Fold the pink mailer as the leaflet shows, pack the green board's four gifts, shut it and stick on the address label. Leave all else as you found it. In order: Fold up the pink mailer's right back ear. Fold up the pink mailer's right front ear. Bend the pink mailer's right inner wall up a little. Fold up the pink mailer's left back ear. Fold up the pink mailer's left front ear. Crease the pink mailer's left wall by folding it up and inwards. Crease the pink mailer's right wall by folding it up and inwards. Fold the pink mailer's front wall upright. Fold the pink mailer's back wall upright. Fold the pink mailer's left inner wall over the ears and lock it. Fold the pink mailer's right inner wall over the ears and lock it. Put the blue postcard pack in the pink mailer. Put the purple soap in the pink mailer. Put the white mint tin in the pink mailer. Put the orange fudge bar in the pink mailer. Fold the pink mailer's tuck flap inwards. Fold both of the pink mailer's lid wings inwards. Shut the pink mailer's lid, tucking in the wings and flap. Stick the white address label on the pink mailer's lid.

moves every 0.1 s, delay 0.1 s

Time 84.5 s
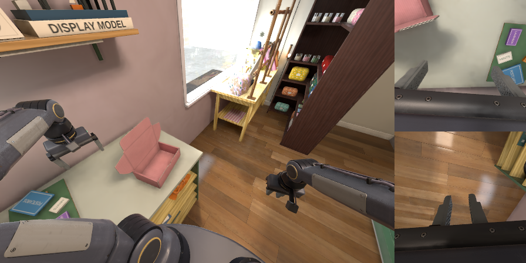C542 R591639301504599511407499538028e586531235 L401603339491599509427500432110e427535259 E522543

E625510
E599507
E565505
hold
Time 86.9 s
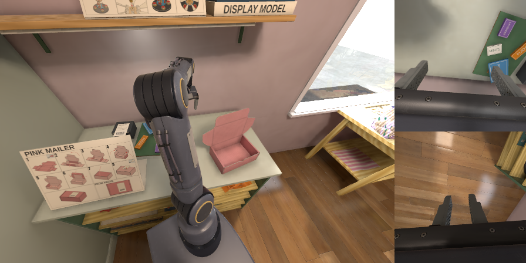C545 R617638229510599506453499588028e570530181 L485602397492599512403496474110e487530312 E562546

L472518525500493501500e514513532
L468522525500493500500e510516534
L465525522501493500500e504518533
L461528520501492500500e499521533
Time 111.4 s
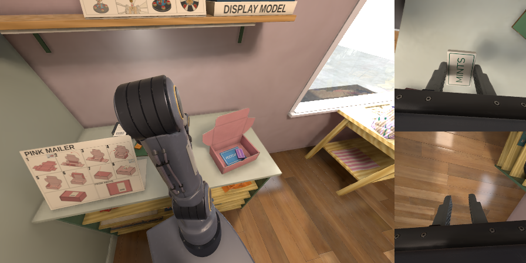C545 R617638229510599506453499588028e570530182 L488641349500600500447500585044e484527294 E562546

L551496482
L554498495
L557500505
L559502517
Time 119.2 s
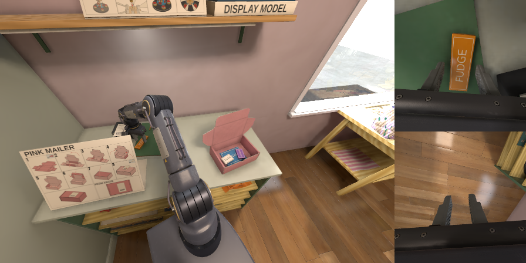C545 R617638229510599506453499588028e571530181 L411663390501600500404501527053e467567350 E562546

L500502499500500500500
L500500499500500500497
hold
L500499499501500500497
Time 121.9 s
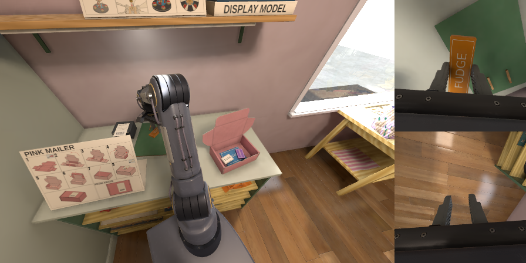C545 R617638229510599506453499588028e571530181 L447633386500600500413499549036e485538328 E562546

L546503452500505499500
L547504450500505499500
L548505450500505500500
L547505452500505500500
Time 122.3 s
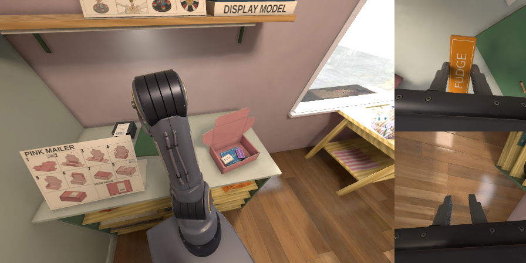C545 R617638229510599506453499588028e571530181 L468634366500600500417500556036e485528306 E562546

L548504455499505499500
L549504460499505499500
L550504469499505500500
L551504478499505500500e499501497
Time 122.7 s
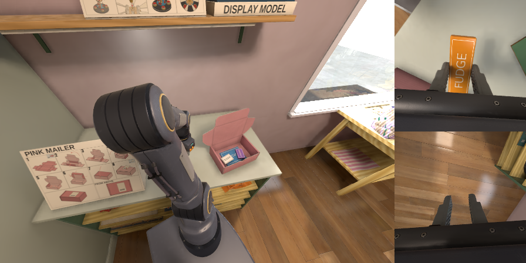C545 R617638229510599506453499588028e571530182 L489636347500600501422500562036e481527288 E562546

L554504489499505499500e501500513
L555503498499505499500
L557503508499505499500
L558503516499505499500
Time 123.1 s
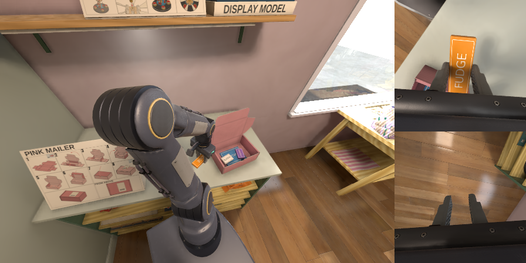C545 R617638229510599506453499588028e570530181 L512638341499600500427499568036e480527292 E562546

L561502524500506499500
L561502528500505499500
L561503530500505499500
L555506528500505499500
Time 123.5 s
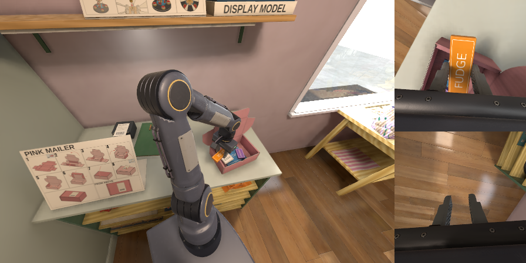C545 R617638229510599506453499588028e570530181 L538639350499600500433499574036e488531316 E562546

L544514523500504499500
L529524517500503499500
L513533511
L503538506
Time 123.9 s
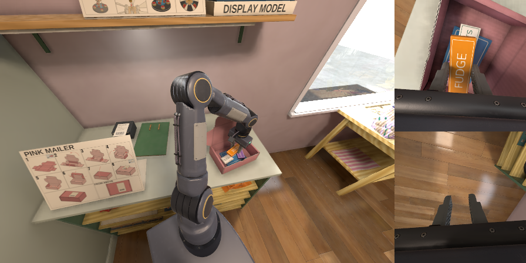C545 R617638229510599506453499588028e570530181 L558645360500600500438500578036e500540334 E562546

L498531502
L498521500500500500512
L499511499
hold
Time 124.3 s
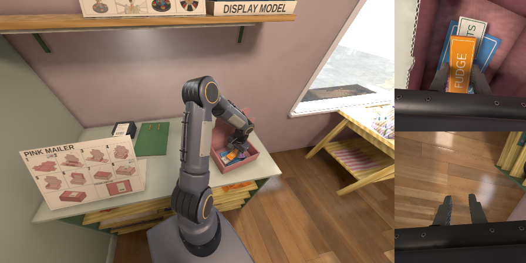C545 R617638229510599506453499588028e570530181 L559659362500600499438500578036e506546341 E562546

L499500499
hold
hold
hold
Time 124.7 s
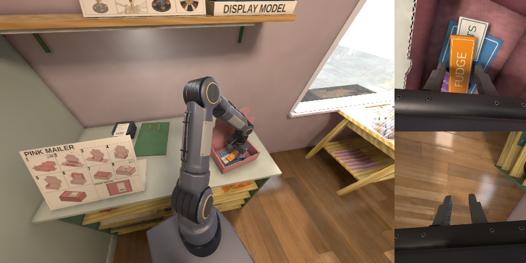C545 R617638229510599506453499588028e570530181 L559660362500600500438500578048e507547341 E562546

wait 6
L499475498
L501451496501500500482
L507448488501501499500e484482478
L514455479
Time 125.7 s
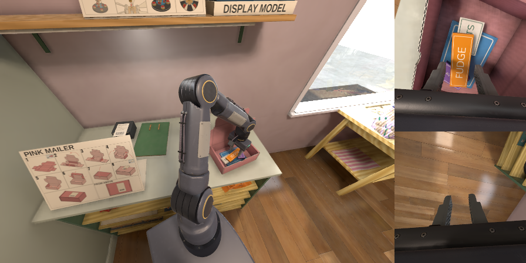C545 R616638229510599506453499588028e570530181 L559653362500600500438500578048e503542336 E562546

L521465470500502500500
L528471461500502499500
L530474458501502499500
L528477460501503499500
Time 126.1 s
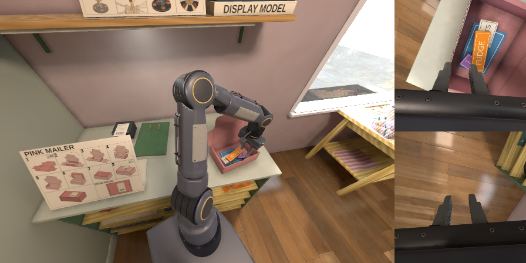C545 R617638229510599506453499588028e570530181 L568634349501600501440500580030e501537329 E562546

L518486474
hold
hold
hold
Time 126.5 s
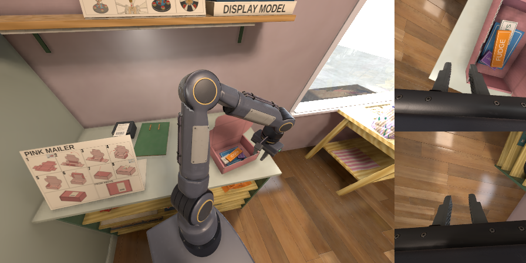C545 R617638229510599506453499588028e570530181 L576627338502600502442500582030e504536328 E562546

hold
hold
B500499501
B502497506
B504494513
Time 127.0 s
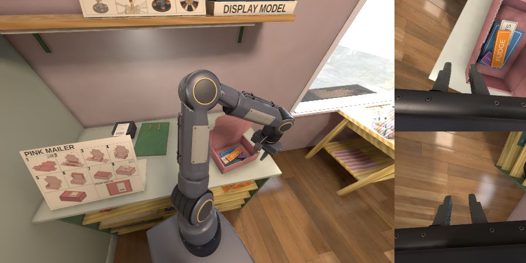C545 R617638229510599506453499588028e570530181 L576627338502600501442500582030e504536328 E562546

B506491521
B507489527
B509485534
B511483540
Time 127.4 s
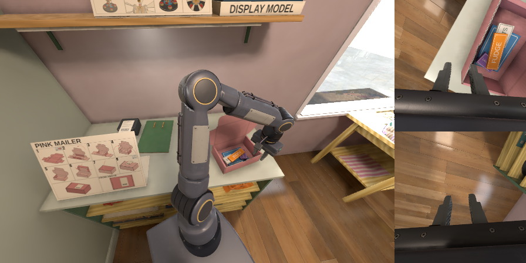C545 R617638229510599506453499588028e570530181 L576627338502600501442500582030e504536328 E562546

B513480546
B515478552
B516476557
B517474562
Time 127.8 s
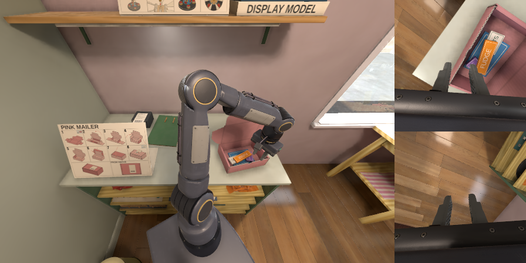C545 R617638229510599506453499588028e570530181 L576627338502600502442500582030e504536328 E562546

L499499499 B519472566
B520471570
B521469574
B522468577
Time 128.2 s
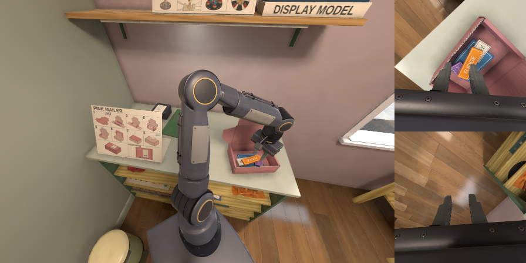C545 R617638229510599506453499588028e570530181 L576627338502600502442500582030e504536328 E562546

B524466580
B524466580
B523466581
B524467582
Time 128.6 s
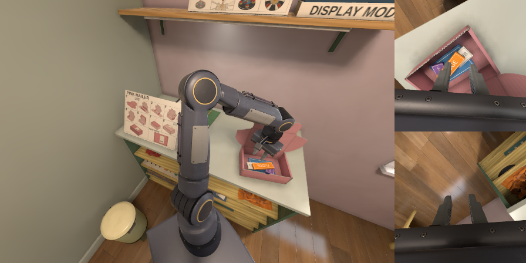C545 R617638229510599506453499588028e570530182 L576627338502600502442500582030e504536328 E562546

B525466584
B524466581
B523466580
B523467579
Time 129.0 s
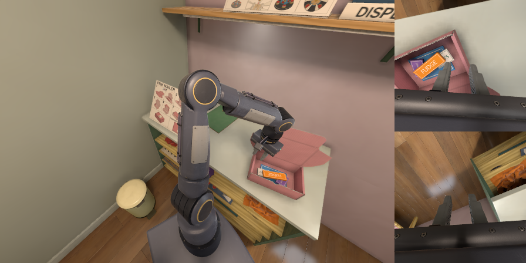C545 R617638229509599506453499588028e570530181 L576627338502600501442500582030e504536328 E562546

B522468577
B521469574
B519471568
B519473565
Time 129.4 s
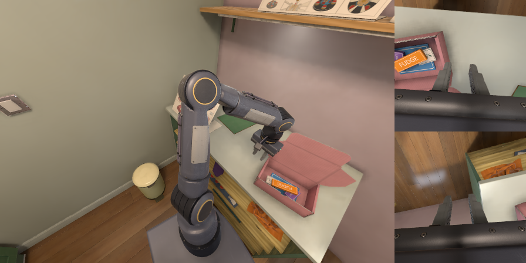C545 R617638229509599506453499588028e570530182 L576627338502600502442500582030e504536328 E562546

B517475559
B516476556
B514479549
B512481544
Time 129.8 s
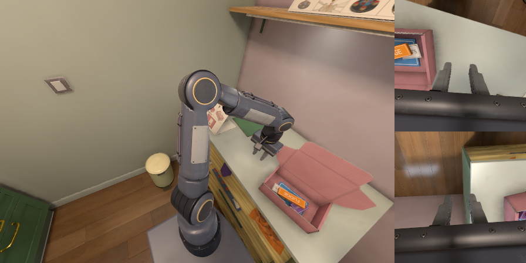C545 R616638229509599506453499588028e570530181 L576627338502600502442500582030e504536328 E562546

B510484538
B509487532
B507490525
B505492518
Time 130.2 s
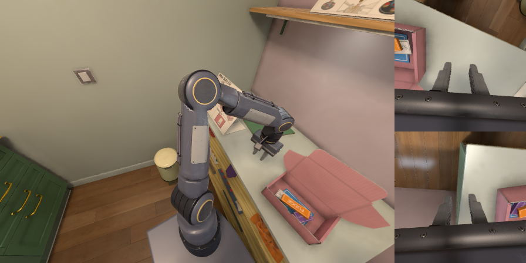C545 R616638229510599506453499588028e570530181 L576627338502600502442500582030e504536328 E562546

B502495510
hold
hold
hold
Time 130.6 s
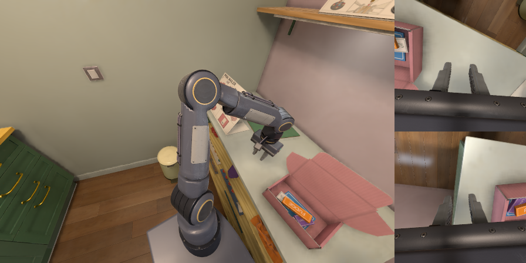C545 R616638229510599506453499588028e570530181 L576627338502600502442500582030e504536328 E562546

hold
hold
hold
E498500
E482500
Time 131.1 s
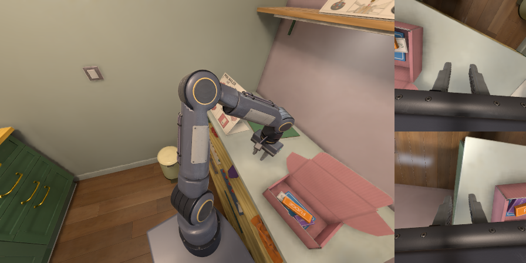C545 R617638229510599506453499588028e570530181 L576627338502600502442500582030e504536328 E562546

E454500
E420499
E390499
E369499
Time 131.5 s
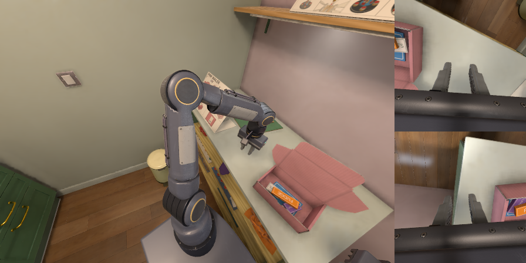C545 R616638242509599507444499583028e575530189 L563627345502600502433500574030e493536327 E555546

E361500
E363500
E381500
E409500
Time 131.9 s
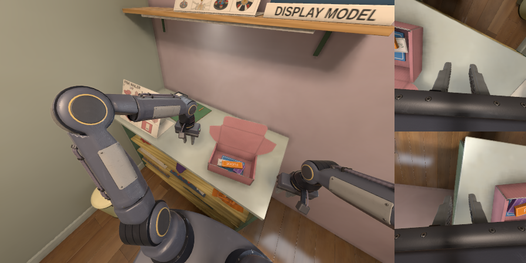C545 R587638307503599511406499533028e586530240 L483627359501600503402500520030e437536302 E519546

E444500
hold
hold
hold
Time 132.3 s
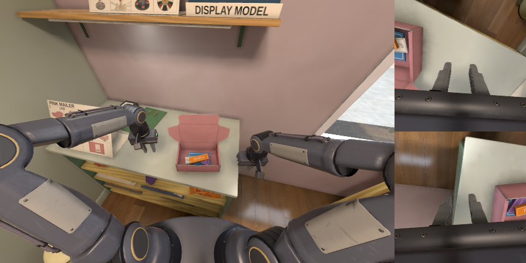C545 R559638329499599511400499502028e578530265 L444627346500600503401500489030e418536278 E501546

hold
hold
hold
R485502513502500510496 L520484506502501500500
R470504527503501520500 L539469514505503500500
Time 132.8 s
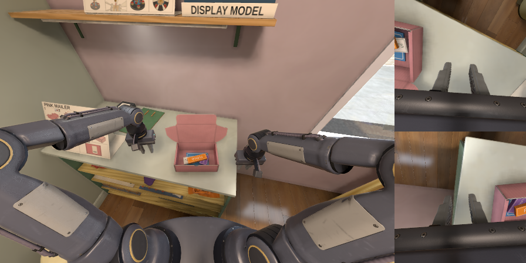C545 R557638330497599512400497501028e578530266 L444627346500600503401500487030e418536277 E500546

R466505532503501524500 L547463517505503501500
R466505530503500523500 L546464516505503501500
R466510522503500518500 L546463515506503500500
R469515513503501512500 L545464515506503500500
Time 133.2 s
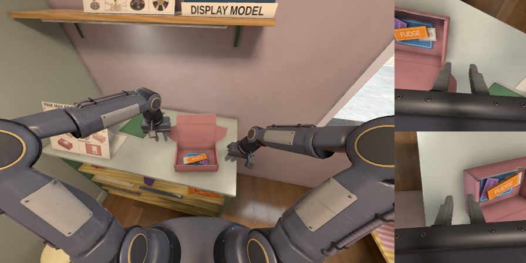C545 R542641344465592516406465501024e579533278 L464611353499599511400500492030e423536281 E500546

R481510506 L545464515505503500500
R493503501 L545464516505503500500
L540469520505503500500
L534475526505503500500
